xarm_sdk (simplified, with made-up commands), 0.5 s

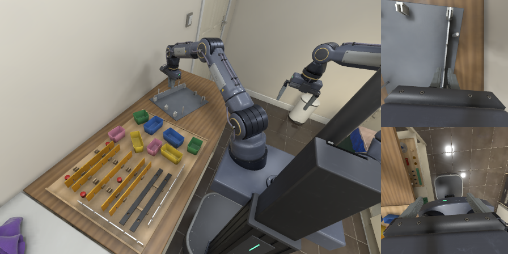R 305 52 283, 0 0 -100, 0 -100 0, 110. L 379 705 65, 0 0 -100, 30 95 0, 15. Base. Camera -503 248 695, 68 21 -70, 43 -89 15
right.set_servo_cartesian([304.9, 52.5, 283.4, 179.9, 0.1, 0.0])
right.set_gripper_position(850)
left.set_servo_cartesian([379.4, 705.2, 64.7, 179.9, 0.0, 162.3])
left.set_gripper_position(119)
base.move(0.0, 0.0, 0.0)

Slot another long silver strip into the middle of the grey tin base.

right.set_servo_cartesian([304.5, 52.1, 283.5, 179.9, 0.0, 0.0])
left.set_servo_cartesian([299.1, 660.6, 112.3, 179.8, 0.0, 165.2])
